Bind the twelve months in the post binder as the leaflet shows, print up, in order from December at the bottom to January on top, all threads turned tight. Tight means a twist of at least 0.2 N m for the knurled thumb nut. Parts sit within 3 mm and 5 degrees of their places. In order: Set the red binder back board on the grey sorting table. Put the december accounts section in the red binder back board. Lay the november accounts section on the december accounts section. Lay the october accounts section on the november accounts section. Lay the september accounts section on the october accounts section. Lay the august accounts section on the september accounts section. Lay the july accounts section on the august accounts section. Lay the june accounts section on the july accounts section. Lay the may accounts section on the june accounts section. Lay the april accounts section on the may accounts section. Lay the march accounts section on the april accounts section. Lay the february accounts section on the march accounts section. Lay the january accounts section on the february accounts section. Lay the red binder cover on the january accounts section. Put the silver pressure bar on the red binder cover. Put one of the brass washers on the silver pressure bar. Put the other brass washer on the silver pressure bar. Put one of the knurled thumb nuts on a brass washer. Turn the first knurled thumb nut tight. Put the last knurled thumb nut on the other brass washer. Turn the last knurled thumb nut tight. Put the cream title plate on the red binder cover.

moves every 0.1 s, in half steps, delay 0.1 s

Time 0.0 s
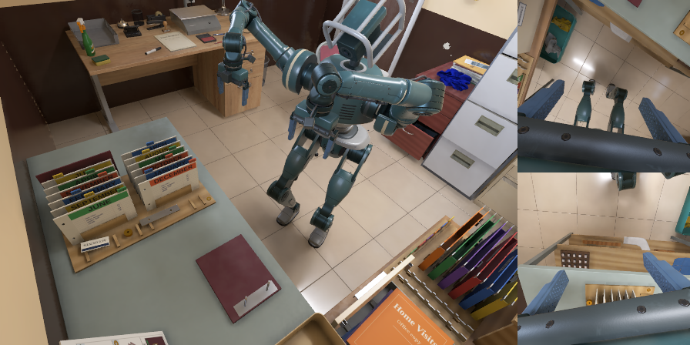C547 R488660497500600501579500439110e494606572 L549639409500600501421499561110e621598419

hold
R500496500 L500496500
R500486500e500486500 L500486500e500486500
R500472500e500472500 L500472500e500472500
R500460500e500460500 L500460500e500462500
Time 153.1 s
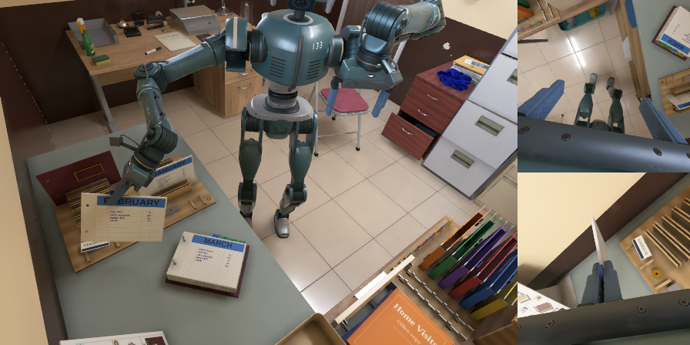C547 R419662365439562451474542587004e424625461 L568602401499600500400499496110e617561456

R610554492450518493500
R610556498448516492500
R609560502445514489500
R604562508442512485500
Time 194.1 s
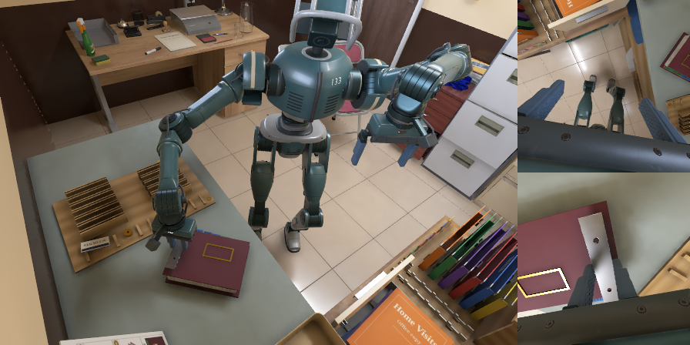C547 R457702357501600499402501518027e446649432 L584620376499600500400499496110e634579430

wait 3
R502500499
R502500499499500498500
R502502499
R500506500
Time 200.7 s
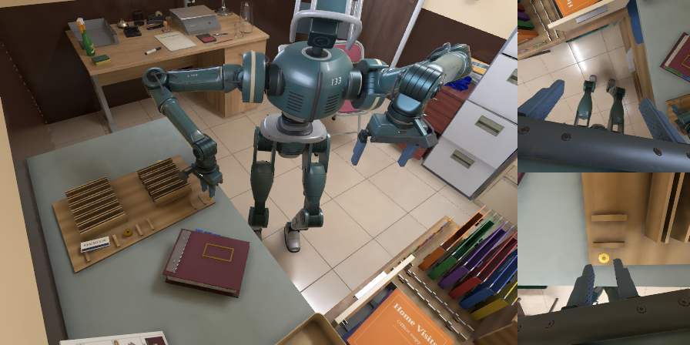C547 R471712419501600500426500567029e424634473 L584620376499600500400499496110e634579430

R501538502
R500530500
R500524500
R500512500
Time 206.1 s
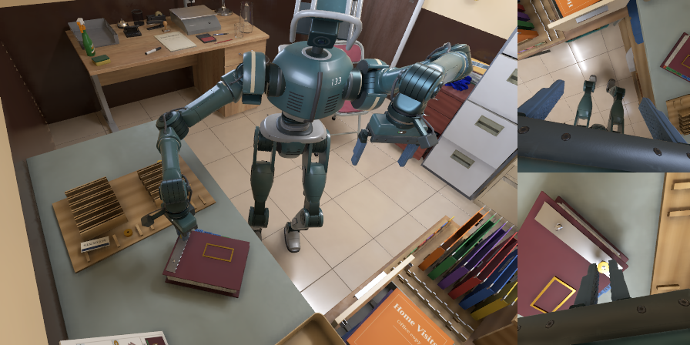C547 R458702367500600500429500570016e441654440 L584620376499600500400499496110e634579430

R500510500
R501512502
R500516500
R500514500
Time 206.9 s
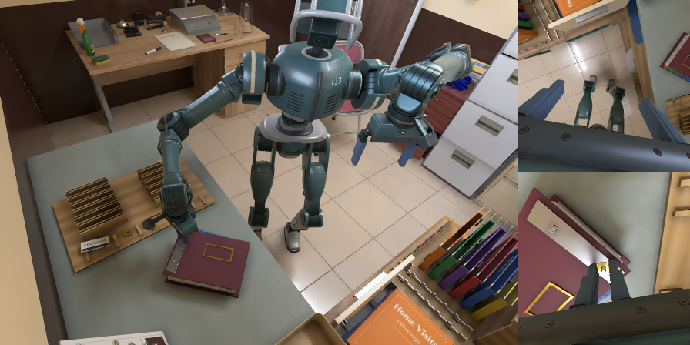C547 R458706367500600500429500570016e442655440 L584620376499600500400499496110e634579430

R500502500500500500510
R500502500500500500509
hold
hold
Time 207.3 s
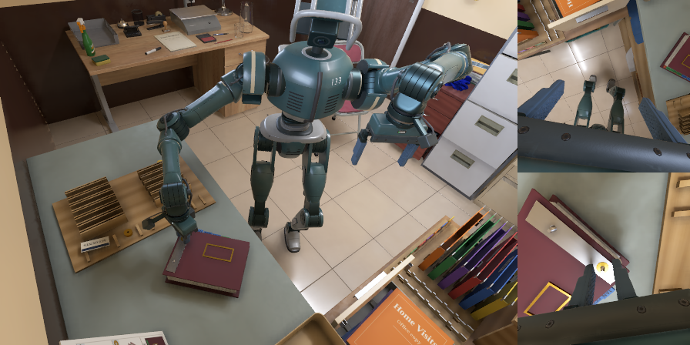C547 R458706367500600500429500570025e442655440 L584620376499600500400499496110e634579430

R502484499
R502454499
R505426511495496497500
R518410532488488493500
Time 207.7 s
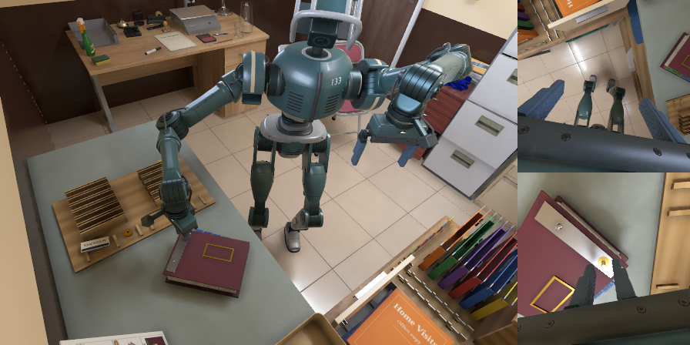C547 R459700367500600500429501570025e441654440 L584620376499600500400499496110e634579430

R524404554485484492504
R527398567488484493500
R527400573488484495500
R526402576490486494500
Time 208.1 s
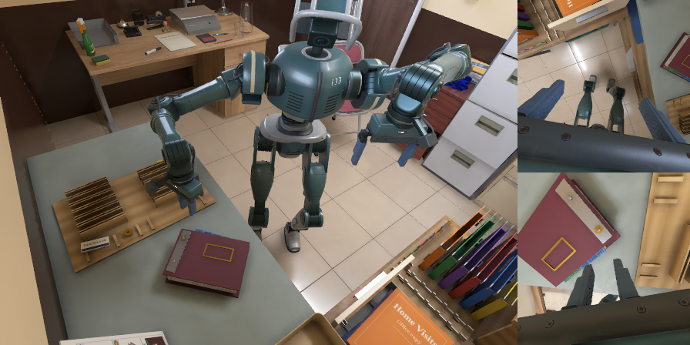C547 R464679379505599490422510561029e433646450 L584620376499600500400499496110e634579430

R522402579490486494500
R521402581490486494500
R518404584490484494500
R514406587491484496500
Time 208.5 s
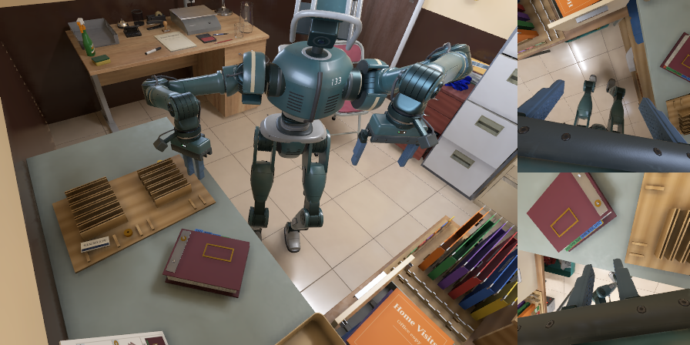C547 R468658396510598483416517552029e427636462 L584620376499600500400499496110e634579430

R509410591489482497500
R502414595489480497500
R494418602489478499500e505438621
R484428604488476501500e519454632
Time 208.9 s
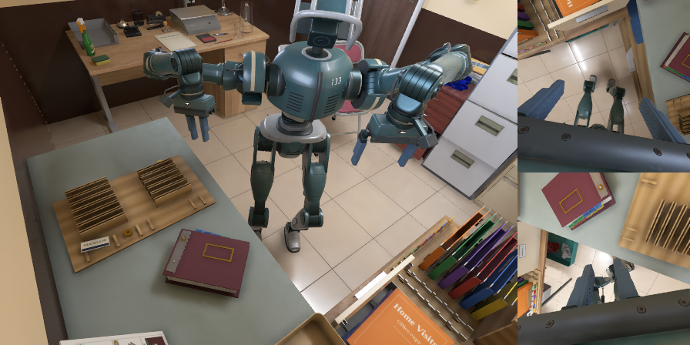C547 R469640416513596476410522539029e424622481 L584620376499600500400499496110e634579430

R465448605488472501500e532478643
R445472607490468503500e543506644
R428502597491468507500e546536626
R415536580494468510500
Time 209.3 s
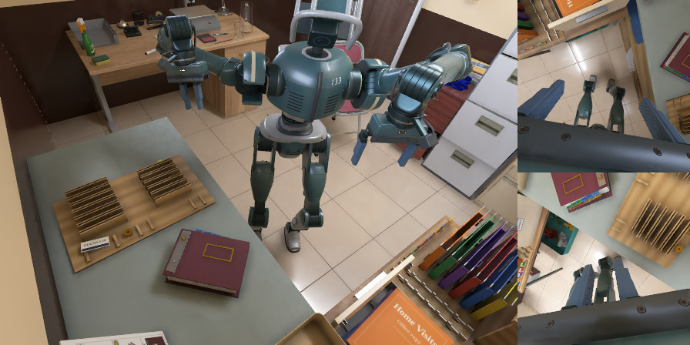C547 R461631438517594472404522517029e430617511 L584620376499600500400499496110e634579430

R407564560499468511500
R404582542501470512500
R406592529504474513500
R410598519506476513500
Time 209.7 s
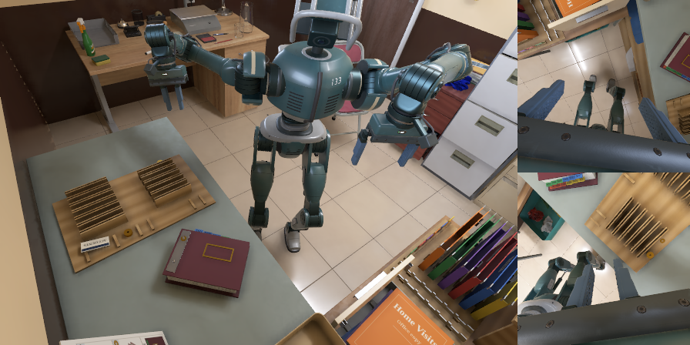C547 R442645450516595474401516495029e439627529 L584620376499600500400499496110e634579430

R413602510508478512500e506522507
R416604505508478512500e497516497 Le500504500
R419606500508478514500e493510490
R422608497510480514500e486504481
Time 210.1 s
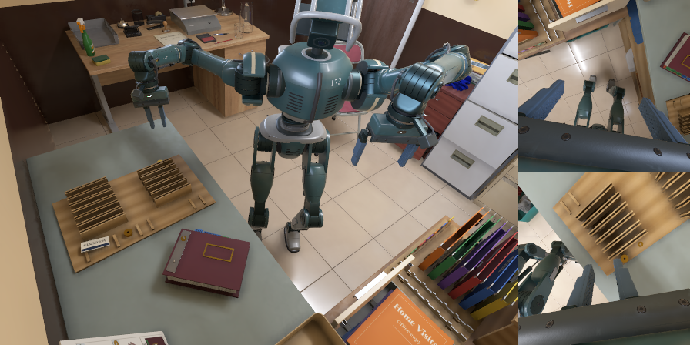C547 R425666452513597480403509479029e441632531 L584620376499600500400499496110e634580430

R426608494512480513500e476500467
R429606491514480513500e472498460
R440596492514480513500e475502461
R453578495512482513500e476496461
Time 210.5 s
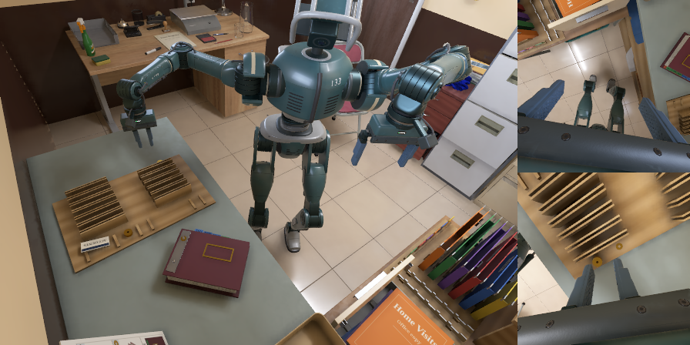C547 R410688450507599490406503466029e436633525 L584620376499600500400499496110e634580430

R466566497512484511500e479496464
R477552498513486509500e482496468
R487534498509490508500e490500480
R494516500
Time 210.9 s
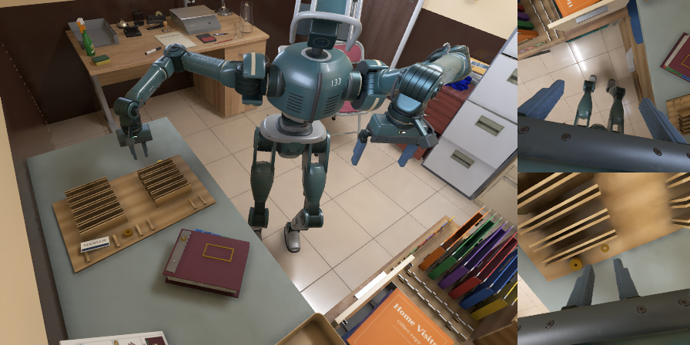C547 R404702449501600500410501455029e432632518 L584620376499600500400499496110e634580430

hold
R500500500
hold
hold
R501528498
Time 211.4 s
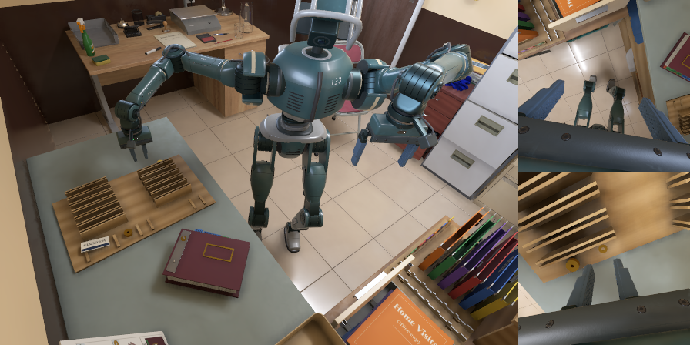C547 R404703449500600500411500455029e432632517 L584620376499600500400499496110e634579430

R503556495501502498500
R501562496
R501554498e493510483
R502542499
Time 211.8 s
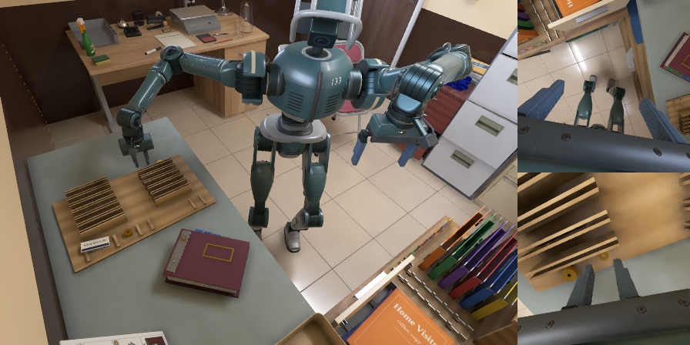C547 R404712448501600501410501455029e430632514 L584620376499600500400499496110e634579430

R500534500
R500526500
R500522500
R500512500
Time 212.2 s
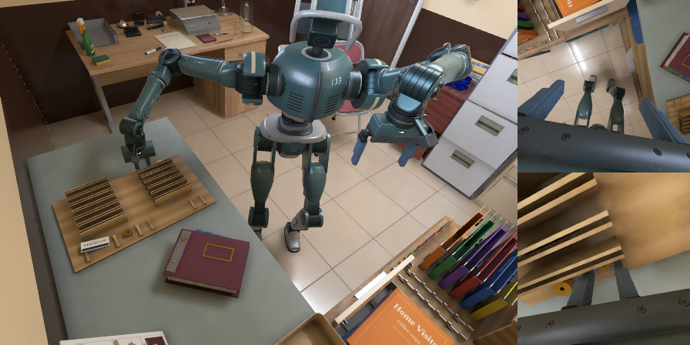C547 R404720448501600500410501456029e429634511 L584620376499600500400499496110e634579430

hold
R500506500500498500496
hold
R500506500500500500496
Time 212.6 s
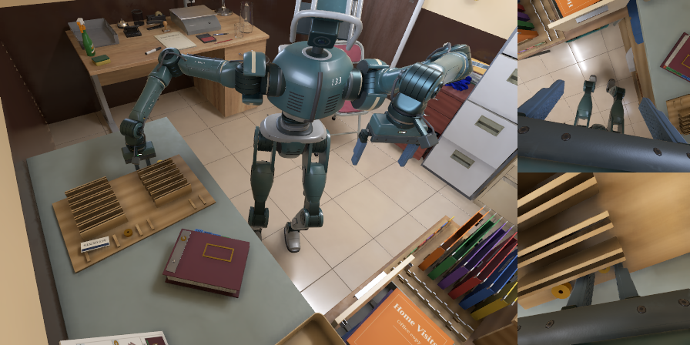C547 R404720448501600500411501455028e429634511 L584620376499600500400499496110e634579430

R498506501500500500496
hold
R498506501500500500496
hold
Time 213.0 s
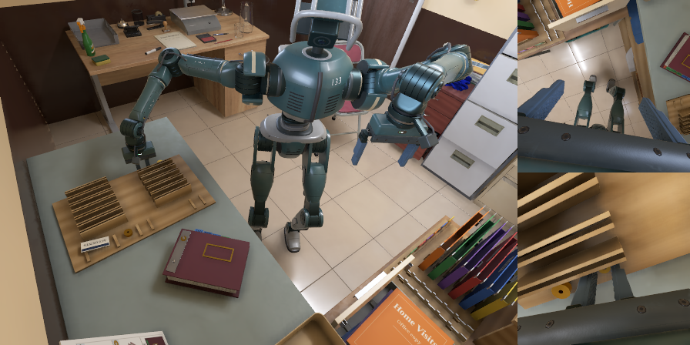C547 R404720448501600500411501455022e429634511 L585620376499600500400499496110e634579430

R500506500500500500496
hold
R500506500500500500496
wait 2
R498488501
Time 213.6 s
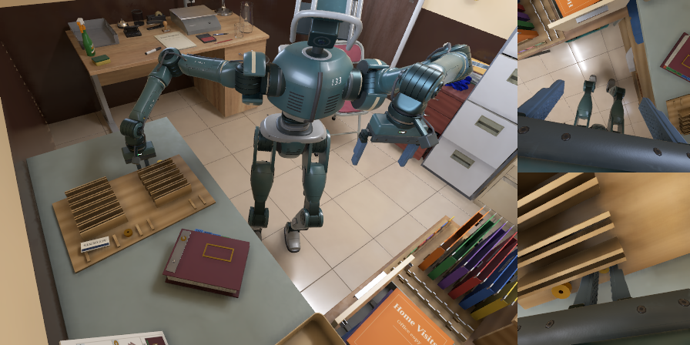C547 R404720448501600500411501455017e429634511 L584620376499600500400499496110e634579430

R498470501e506502515
R500446500
R503432497
R512432476
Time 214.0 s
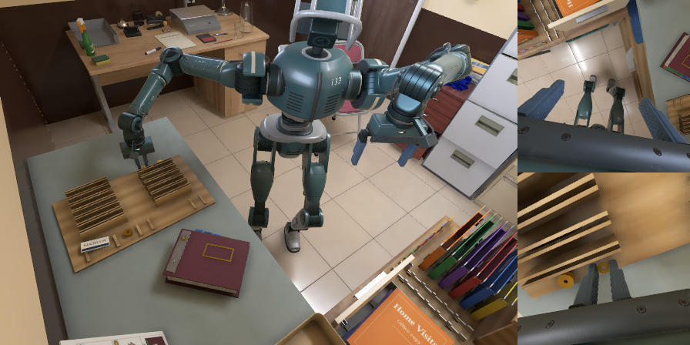C547 R404712448501600499411500455017e430633514 L584620376499600500400499496110e634579430

R523442448502502499500
R538464414e478498444
R551486394500502500500e474502422
R556496384e475500405
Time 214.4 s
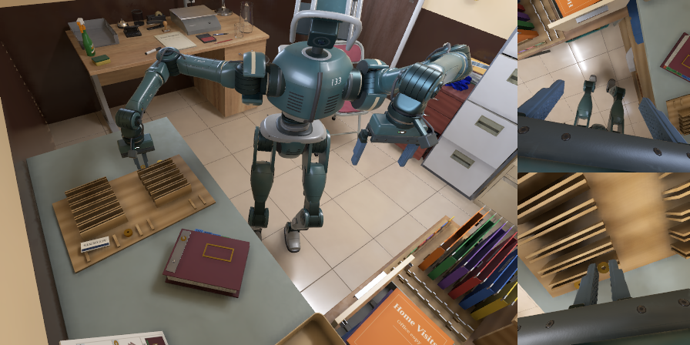C547 R410702435501600500410501456017e428632508 L584620376499600500400499496110e634579430

R558496382e481496395
R556494384
R557492386
R557492386498502501500
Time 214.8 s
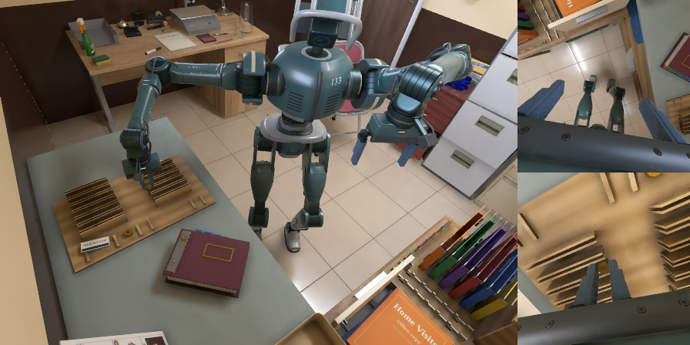C547 R422701410501600501410501456017e424631487 L584620376499600500400499496110e634579430

R557490386
R558488384
R559488386
R559488386e543490388
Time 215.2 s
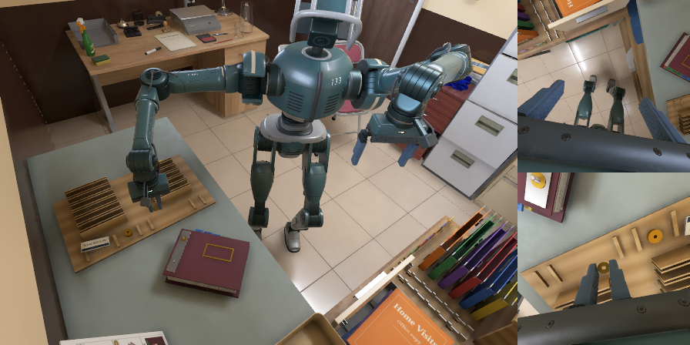C547 R434699386500600500410501457017e426629462 L584620376499600500400499496110e634579430

R558486390e554490391
R557486392e560496398
R553488400e566502404
R547490416e565498421
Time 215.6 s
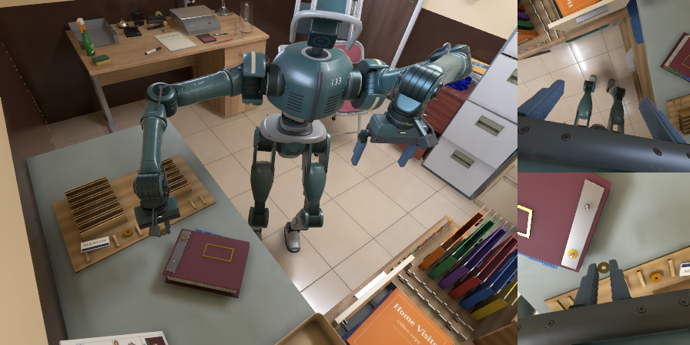C547 R447696363501600501410501457017e437628439 L584620376499600500400499496110e634579430

R537494431498502501500e559502436
R526500447
R522506460
R511506480
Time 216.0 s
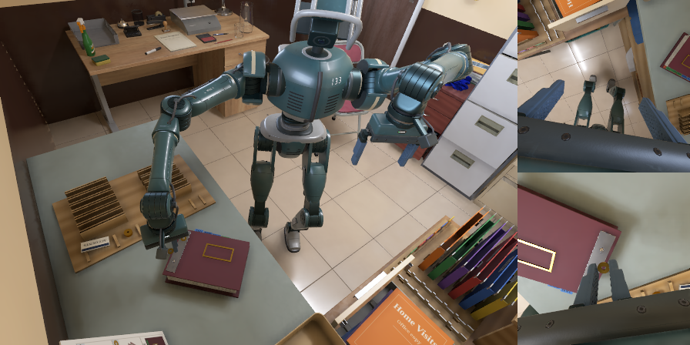C547 R454695349500600500409500458017e451628424 L584620376499600500400499496110e634579430

hold
R498500501
hold
R500502500
R500512500
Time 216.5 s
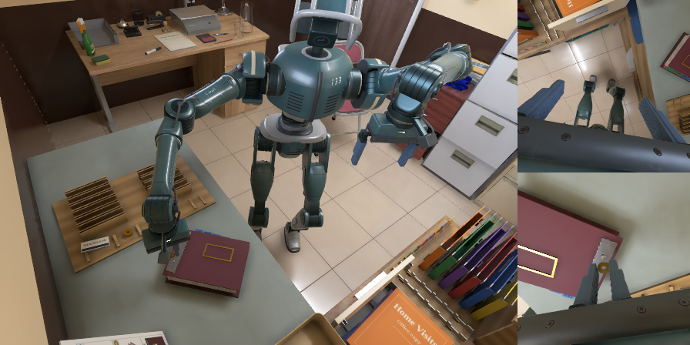C547 R455696347500600500409500458017e453629422 L584620376499600500400499496110e634579430

R500522500
R500526500
R500522500
R501516502
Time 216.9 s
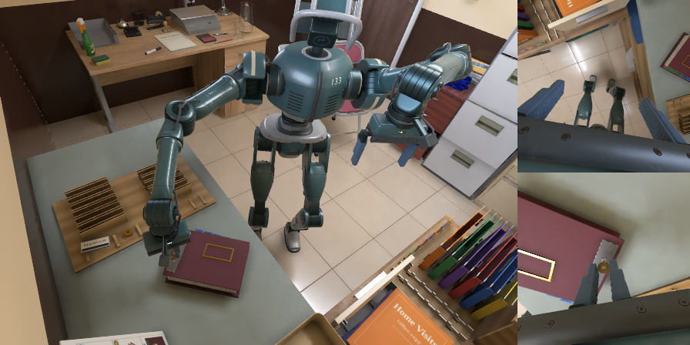C547 R455699347500600500409500458017e454631421 L584620376499600500400499496110e634579430

R501512502
R500508500502500499500
hold
hold
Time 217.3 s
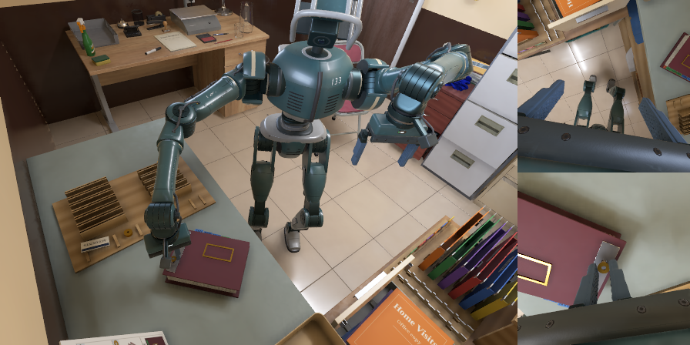C547 R455702348500600500409500458017e454632421 L584620376499600500400499496110e634579430

hold
hold
R500502500
R500504500
R500508500
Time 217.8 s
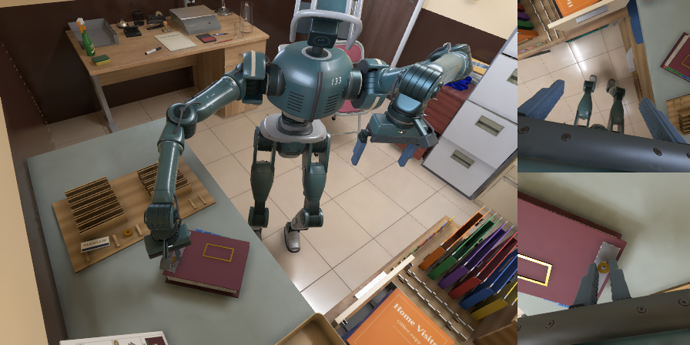C547 R455703348500600501409501458017e455632421 L584620376499600500400499496110e634579430

R500510500
R500512500
R500514500
R500514500
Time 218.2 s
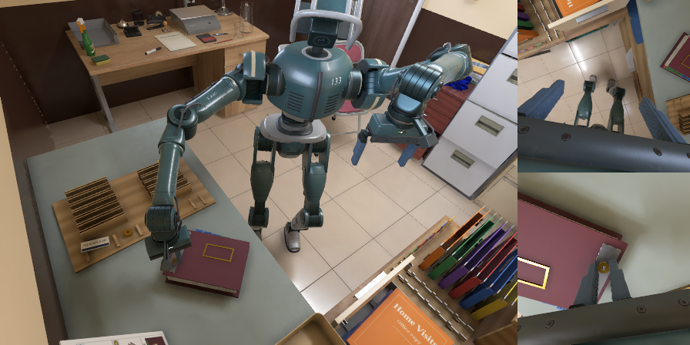C547 R455705347501600501409501458017e455633420 L584620376499600500400499496110e634579430

R500510500
hold
hold
hold
R500500500500500500510
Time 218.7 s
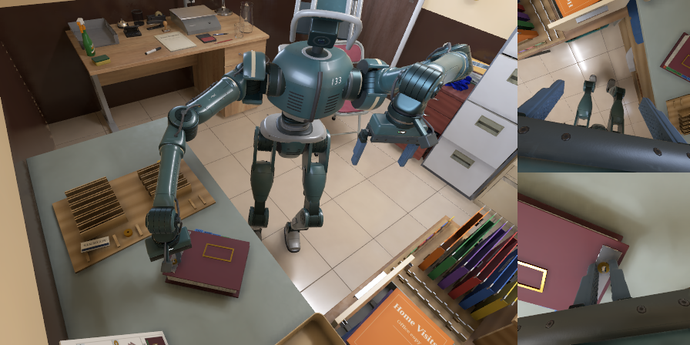C547 R455706347500600501409501458017e456634420 L584620376499600500400499496110e634579430

R500500500500500500509
hold
hold
R500496500
R500472500
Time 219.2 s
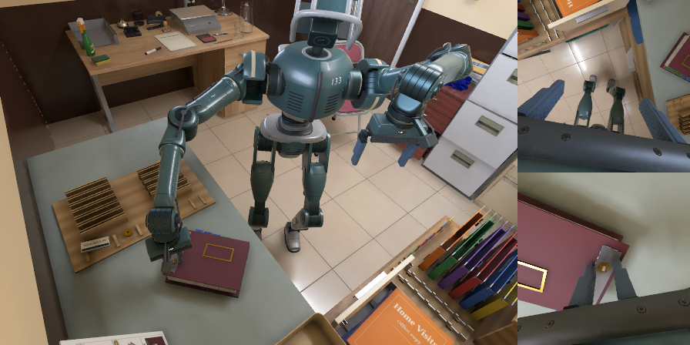C547 R455706347500600501409501458026e455634420 L584620376499600500400499496110e634579430

R494448502500504500500
R473452514500520500500
R447474527500538500511
R419494544500548500500
